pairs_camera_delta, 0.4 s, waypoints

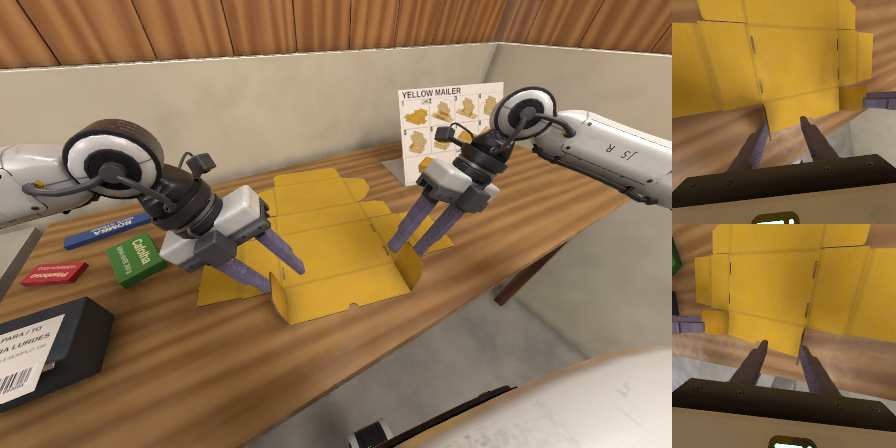R 143 44 442, -41 74 54, 87 14 47, 59. L -96 90 392, 41 58 70, 87 -48 -10, 60. Base. Head -19 43. Camera 431, 0 -74 -68

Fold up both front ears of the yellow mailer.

R: position x=-49 y=+36 z=+14 rotation rx=-2.1 ry=-3.3 rz=+3.5 grip=+2 | L: position x=+48 y=+18 z=+34 rotation rx=+1.0 ry=+3.2 rz=-3.5 grip=+2 | base forward=+0 left=+0 turn_left=+0.0
